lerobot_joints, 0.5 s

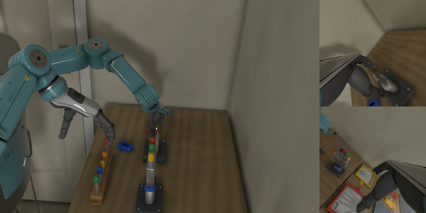R joints 134 45 -75 115 93 -102 70, 437 -175 1209, 0 0 -100, 100 0 0, 96, tips 15 -12 123, 21 106 124, 4 106 125. L joints 113 27 -114 80 75 -100 127, 594 272 941, -2 3 -100, -23 -97 -3, 74, tips 15 -3 124, 24 -90 126, 6 -94 126. Torso joints 248. Camera 627 -861 1735, -2 85 -53, 100 5 4
{"right_j1.pos": 134.3, "right_j2.pos": 45.0, "right_j3.pos": -75.1, "right_j4.pos": 114.5, "right_j5.pos": 93.5, "right_j6.pos": -102.5, "right_j7.pos": 69.7, "right_grip.pos": 100, "right_thumb_x.pos": 15.0, "right_thumb_y.pos": -12.0, "right_thumb_z.pos": 123.1, "right_index_x.pos": 21.2, "right_index_y.pos": 105.6, "right_index_z.pos": 124.3, "right_middle_x.pos": 4.0, "right_middle_y.pos": 106.3, "right_middle_z.pos": 125.3, "left_j1.pos": 113.3, "left_j2.pos": 26.8, "left_j3.pos": -113.6, "left_j4.pos": 79.8, "left_j5.pos": 74.9, "left_j6.pos": -99.7, "left_j7.pos": 126.6, "left_grip.pos": 77, "left_thumb_x.pos": 14.8, "left_thumb_y.pos": -2.7, "left_thumb_z.pos": 124.2, "left_index_x.pos": 23.8, "left_index_y.pos": -89.8, "left_index_z.pos": 125.8, "left_middle_x.pos": 6.4, "left_middle_y.pos": -94.1, "left_middle_z.pos": 125.6, "t1.pos": 247.6}

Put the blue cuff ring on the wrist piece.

{"right_j1.pos": 134.3, "right_j2.pos": 45.0, "right_j3.pos": -75.2, "right_j4.pos": 114.5, "right_j5.pos": 93.5, "right_j6.pos": -102.5, "right_j7.pos": 69.6, "right_grip.pos": 100, "right_thumb_x.pos": 15.0, "right_thumb_y.pos": -12.0, "right_thumb_z.pos": 123.1, "right_index_x.pos": 21.2, "right_index_y.pos": 105.6, "right_index_z.pos": 124.3, "right_middle_x.pos": 4.0, "right_middle_y.pos": 106.3, "right_middle_z.pos": 125.3, "left_j1.pos": 116.2, "left_j2.pos": 40.2, "left_j3.pos": -115.2, "left_j4.pos": 108.4, "left_j5.pos": 72.5, "left_j6.pos": -101.6, "left_j7.pos": 138.4, "left_grip.pos": 77, "left_thumb_x.pos": 14.8, "left_thumb_y.pos": -2.3, "left_thumb_z.pos": 124.2, "left_index_x.pos": 23.8, "left_index_y.pos": -90.7, "left_index_z.pos": 125.8, "left_middle_x.pos": 5.9, "left_middle_y.pos": -90.9, "left_middle_z.pos": 125.6, "t1.pos": 247.5}
